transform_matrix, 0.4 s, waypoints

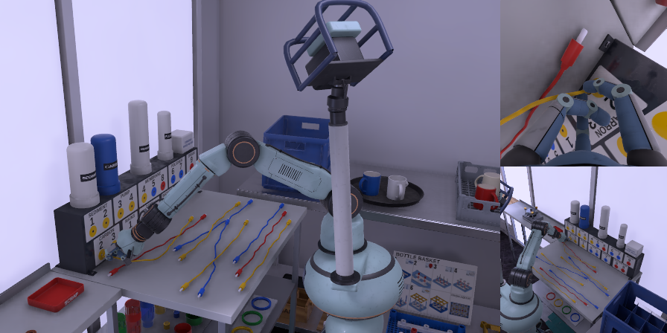R 674 304 33, 71 0 -71, 71 1 71, 16, tips 0 28 102, 9 3 142, -10 3 142. Base. Camera -283 1545 889, 33 -88 -33, -93 -36 2
matrix: -0.005 0.706 0.709 0.674 1.000 0.007 0.000 0.304 -0.005 0.709 -0.706 0.033; gripper: 0.016; thumb: 0.000 0.028 0.102; index: 0.009 0.003 0.142; middle: -0.010 0.003 0.142
base: 0.000 0.000 0.000

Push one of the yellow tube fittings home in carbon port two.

matrix: -0.005 0.706 0.708 0.672 1.000 0.008 0.000 0.304 -0.006 0.708 -0.706 0.033; gripper: 0.001; thumb: 0.000 0.028 0.100; index: -0.006 -0.001 0.132; middle: 0.005 -0.001 0.132
